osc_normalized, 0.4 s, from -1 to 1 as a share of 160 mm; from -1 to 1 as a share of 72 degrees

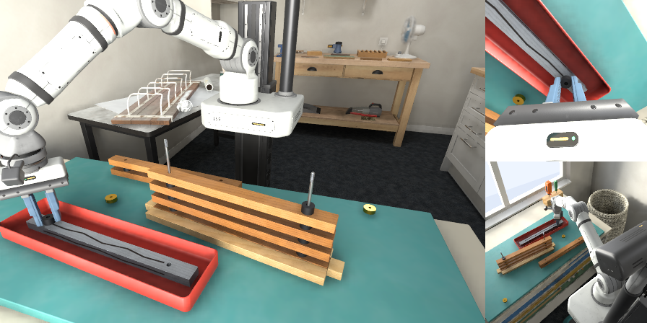R 742 -170 58, 0 0 -100, 77 -64 0, 21. Base. Camera 1041 370 429, -84 -30 -45, -34 94 1

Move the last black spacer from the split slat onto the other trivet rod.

[-0.024, 0.046, 0.236, 0.000, 0.001, 0.014, 1.00, 0.000, 0.000, 0.000]
